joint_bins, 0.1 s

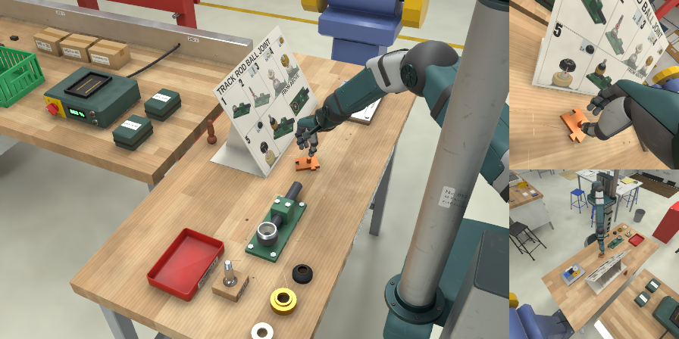R joints -51 66 73 5 0, 485 558 67, 0 -1 -100, 62 78 -1, 25, tips 15 27 124, 24 67 126, 7 67 125. Torso joints 778. Base. Camera -533 183 961, 65 36 -67, 44 -90 -4

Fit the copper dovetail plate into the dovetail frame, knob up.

128 129 127 128 128 67 128 128 128 128 128 128 128 128 128 128 128 128 128
